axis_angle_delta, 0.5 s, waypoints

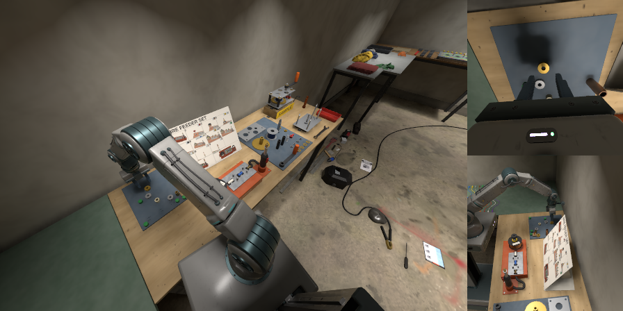R 619 262 76, 0 -1 -100, 19 -98 1, 42. Base. Camera -9 108 765, 57 -36 -73, -54 -84 0

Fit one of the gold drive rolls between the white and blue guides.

position: 0.1 0.5 -0.9; rotation: 0.75 0.49 0.44 0.3
base: 0.0 0.0 0.0
